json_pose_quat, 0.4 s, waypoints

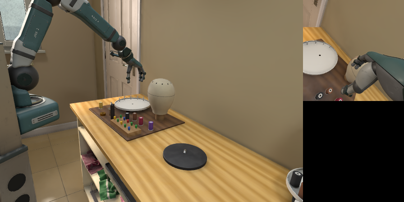R 569 -210 1050, 0 0 -100, 91 -41 0, 69, tips 15 4 125, 24 88 126, 6 88 125. Camera -417 -800 1308, 85 42 -32, 45 -89 3
{"arm": {"position": [0.569, -0.210, 1.050], "rotation": [0.001, -0.840, -0.543, -0.001], "gripper": 0.069, "thumb": [0.015, 0.004, 0.125], "index": [0.024, 0.088, 0.126], "middle": [0.006, 0.088, 0.125]}}

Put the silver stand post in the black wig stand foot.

{"arm": {"position": [0.556, -0.128, 0.989], "rotation": [0.000, -0.801, -0.599, -0.001], "gripper": 0.054, "thumb": [0.015, 0.009, 0.124], "index": [0.024, 0.086, 0.126], "middle": [0.006, 0.086, 0.125]}}
